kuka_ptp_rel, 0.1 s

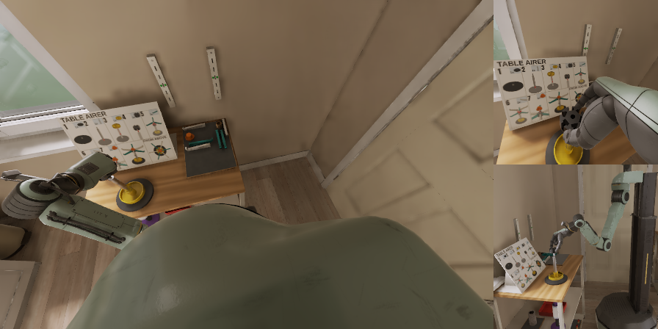R joints -41 27 110 -44 -107 81, 617 284 239, 41 26 -88, 57 -82 2, 33, tips 19 21 149, 19 90 150, 8 54 75, -14 52 67. Torso joints 572. Base. Camera 89 -33 797, 45 -25 -86, -49 -87 0

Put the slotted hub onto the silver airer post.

PTP_REL {A1 0.02, A2 -0.11, A3 0.01, A4 0.04, A5 0.09, A6 0.07}
GRIP(17.1)
